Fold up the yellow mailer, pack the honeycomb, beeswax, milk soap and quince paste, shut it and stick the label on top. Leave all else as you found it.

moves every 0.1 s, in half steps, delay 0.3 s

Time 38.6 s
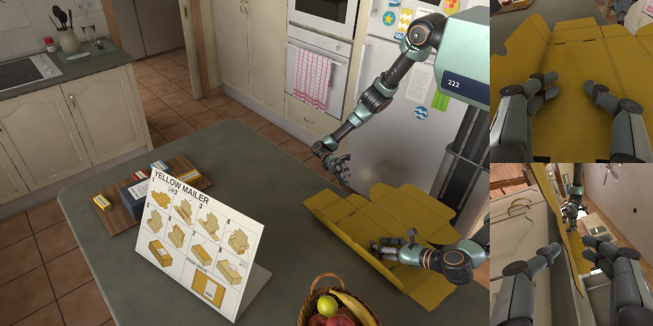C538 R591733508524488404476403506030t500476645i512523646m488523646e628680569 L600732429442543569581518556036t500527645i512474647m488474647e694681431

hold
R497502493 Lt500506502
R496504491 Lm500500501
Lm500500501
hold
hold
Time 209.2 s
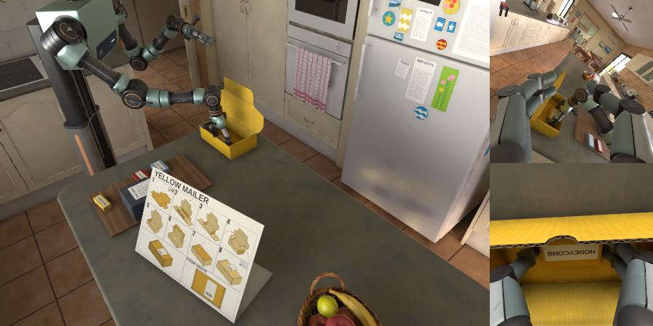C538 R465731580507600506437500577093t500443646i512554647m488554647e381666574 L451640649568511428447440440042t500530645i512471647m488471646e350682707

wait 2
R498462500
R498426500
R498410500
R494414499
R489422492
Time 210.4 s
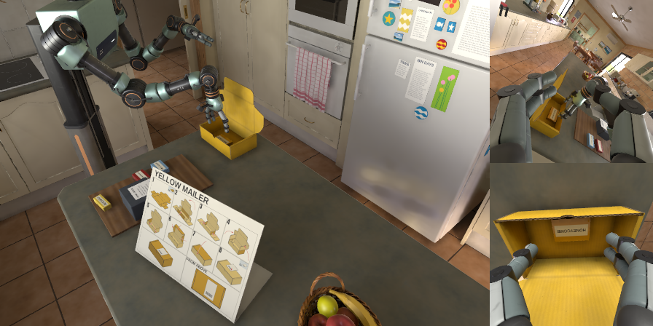C538 R461705575507600505435500576097t500442646i512556647m488556647e380667573 L451640649568511428447440440042t500530645i512471647m488471646e350682707

R427496416501484496500
R425496416502486492500
R425496416501486494500
R427496418500486500500
R427494418496484507500
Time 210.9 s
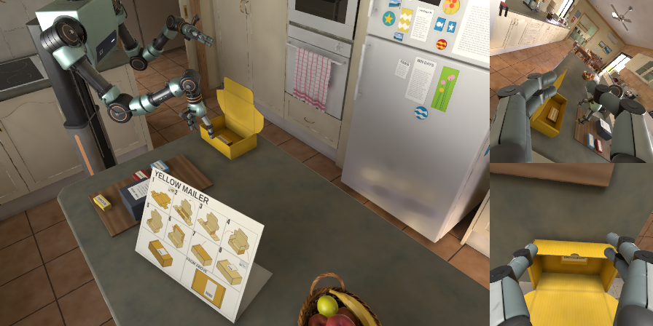C538 R444704555508599506426502567097t500442646i512556647m488556647e363677553 L451640649568511428447440440042t500530645i512471647m488471646e350682707

R427494418496484509500
R427496416496486507500
R427496416497486505500
R430494423500486502500
R435494430500488502500
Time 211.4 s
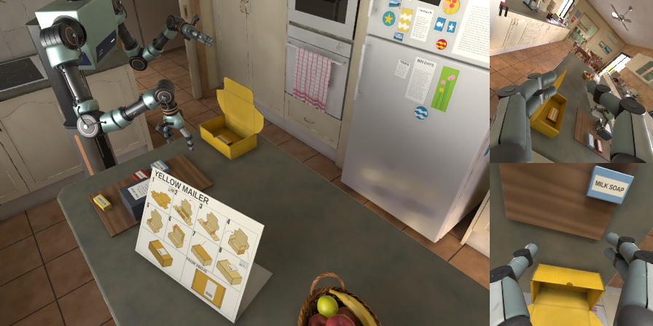C538 R424703533505600505417501556097t500442646i512556647m488556647e345671523 L451640648568511428447440440042t500530645i512471647m488471646e351682707

R453496450500490502500
R480496480
hold
R500498502
hold
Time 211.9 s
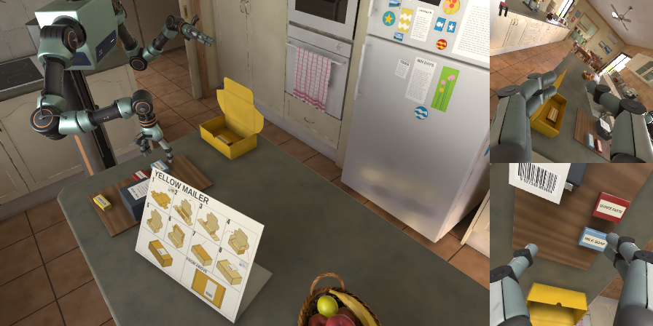C538 R409702515502600504411500547097t500442646i512556647m488556647e329650501 L451639648568511428447440440042t500530645i512471647m488471646e351682707

hold
B500500495
B500499483
B499499466
B498498451
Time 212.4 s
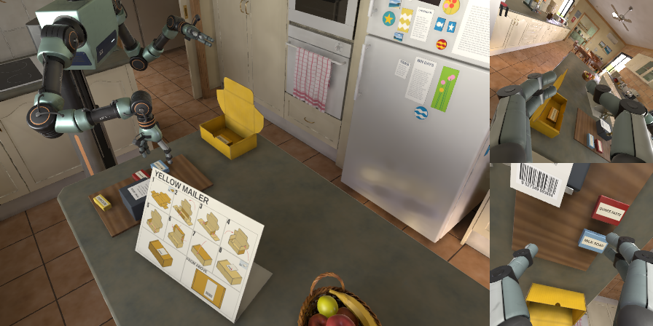C538 R409702515502600505412500547097t500442646i512556647m488556647e329650500 L451639648568511428447440440042t500530645i512471647m488471646e351682707

R496498499 B498498440
B498498433
B498498432
B498497434
B499498442
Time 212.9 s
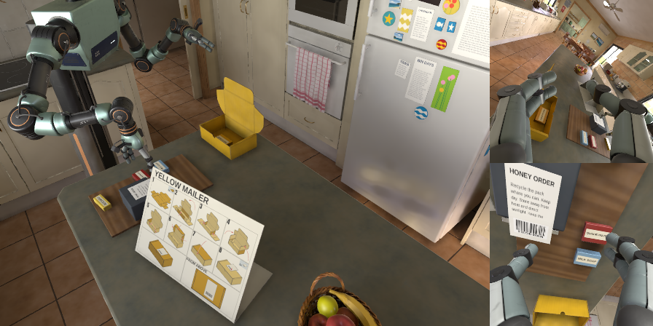C538 R385702499503600504422500562097t500442646i512556647m488556647e304650499 L452639621553511416436440451042t500530645i512471647m488471646e364682698

B499499454
B499499469
B499499486
hold
hold
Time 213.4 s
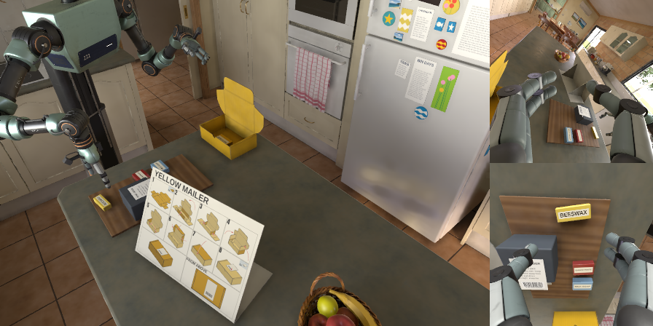C538 R359702487504600504435500576097t500442646i512556647m488556647e279650503 L447639595537511408429440464042t500530645i512471647m488471646e376682686

hold
hold
hold
R496526499500496500500
R495554497500490500500
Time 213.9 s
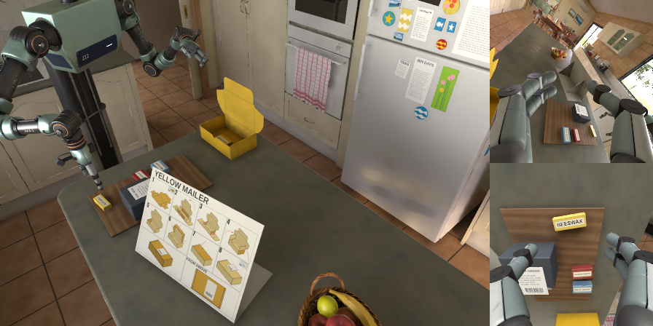C538 R358702486504600503436500577097t500442646i512556647m488556647e278650503 L447640594536511407428440465042t500530645i512471647m488471646e376682686

R495566497500488500500
R495564495498488500500
R495560497498490500500
R496552499500494500500
R498542500
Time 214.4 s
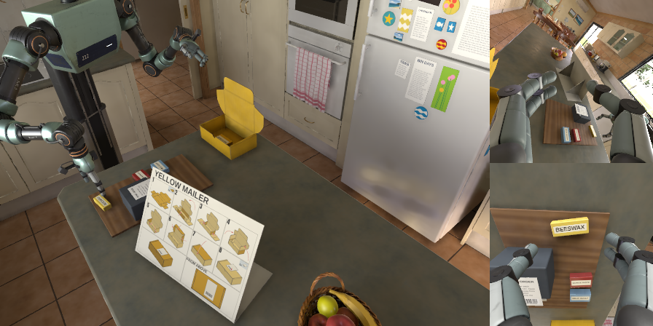C538 R357714485503600504431499572097t500442646i512556647m488556647e280658509 L447639594536511407428440465042t500530645i512471647m488471646e376682686

R500534502498498498500
R500530502
R499530504
R499518504
hold
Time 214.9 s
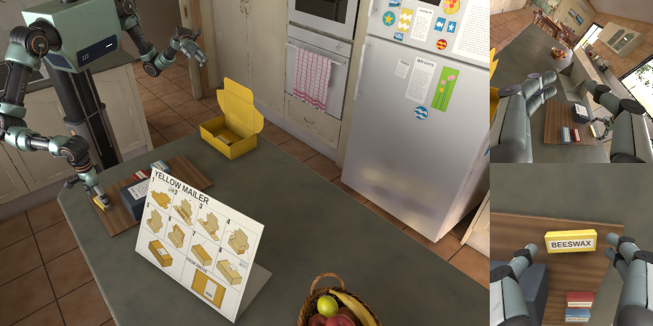C538 R356727485504600504427500569097t500442646i512556647m488556647e282665515 L447639594536511407428440465042t500530645i512471647m488471646e376682686

hold
hold
Rt500509500i500493500m500493500
Rt500513500i500489500m500489500
Ri500489500m500489500
Ri500490500m500490500
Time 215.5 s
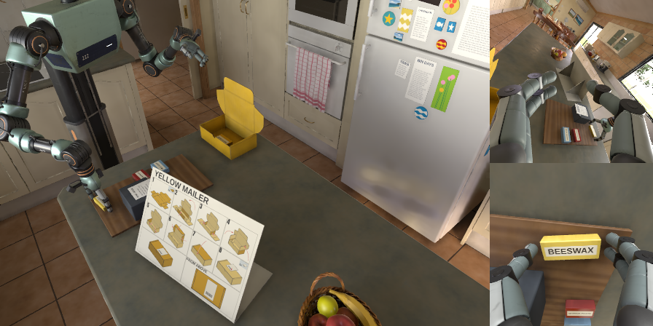C538 R357730485504600504427500569094t500444646i512555647m488555647e282666516 L447639594536511407428440465042t500530645i512471647m488471646e376682686

Rt500493500i500501500m500501500
Rt500500501i500497500m500497500
R500498502t500509500i500493500m500493500
Rt500518498i500484498m500485498
Rm500485498
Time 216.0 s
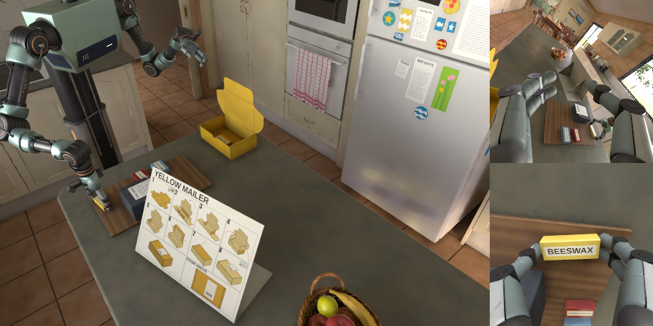C538 R357730485504600504427500569080t500449646i512546647m488546647e282666516 L447639594536511407428440465042t500530645i512471647m488471646e376682686

Rt500517498i500484498m500484498
Ri500486499m500486499
Rt500518499
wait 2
R498462502
R498426502
R498410502
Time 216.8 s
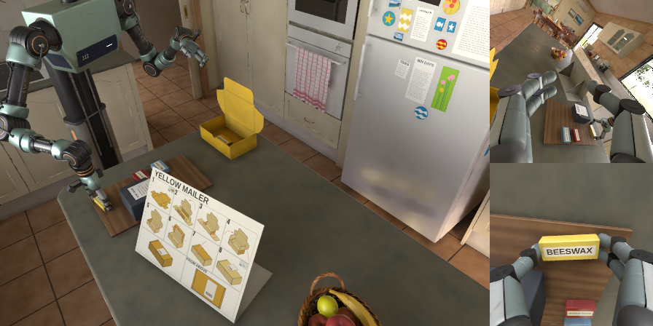C538 R357730485504600504427500569075t500451646i512543647m488543646e282666516 L447639594536511407428440465042t500530645i512471647m488471646e376682686

R499414504
R509422506502502500500
R520434512502504500500
R548458526500510500500
R574480539500516500500
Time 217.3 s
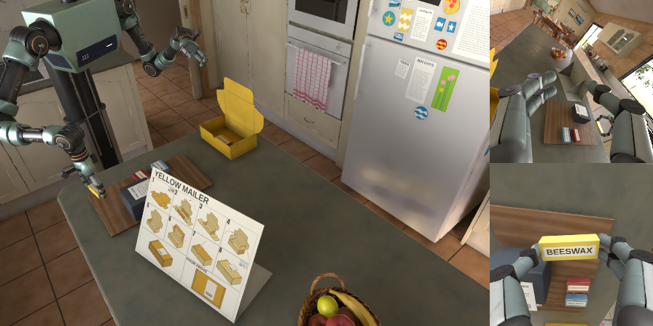C538 R358708485504600504428500569075t500451646i512543647m488543647e279655506 L447639594536511407428440465042t500530645i512471647m488471646e376682686

R594492550500518500500
R598496552500520498500
R597498554499520494500
R591498553500520492500
R595500554499520494500
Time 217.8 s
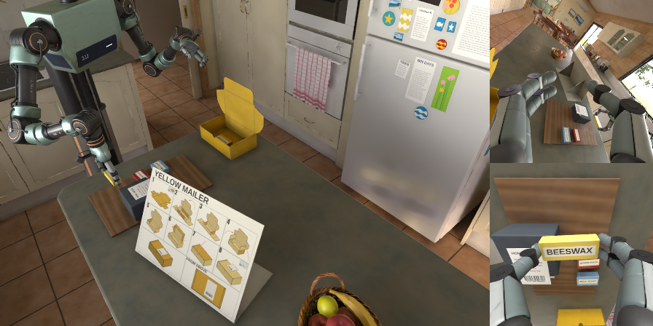C538 R380704496506600504440500580075t500451646i512543647m488543647e304672519 L447640594536511407428440465042t500530645i512471647m488471646e376682685

R596500552498520498500
R596500550499520504500
R600500551500520508500
R598498550501518506500
R596498550500518502500
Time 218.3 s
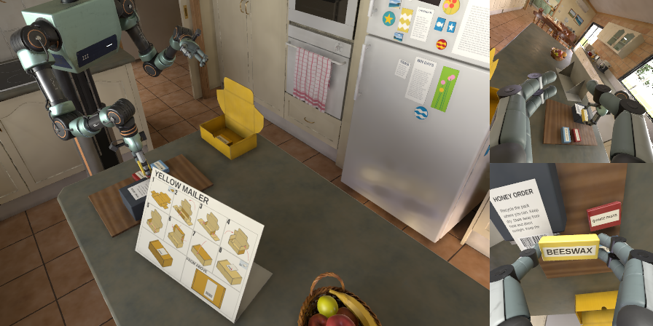C538 R406705510507600503456501590075t500451646i512543647m488543647e332676539 L447639594536511407428440465042t500530645i512471647m488471646e376682686

R594498550498520500500
R586498548498518500500
R551498531500512500500
R516498509500504498500
hold
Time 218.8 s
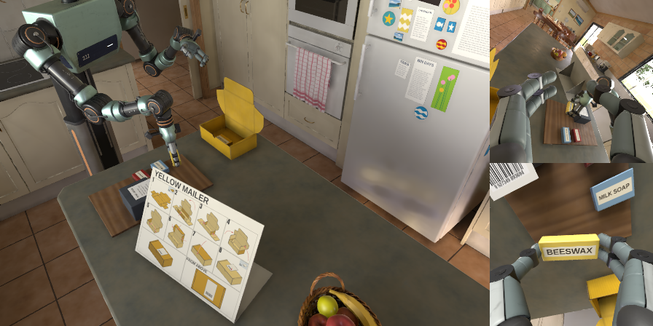C538 R431705523504600502471500596075t500451646i512543647m488543647e355665551 L447640594536511407428440465042t500530645i512471647m488471646e376682686

hold
R494498499
hold
B500500504
B501501515
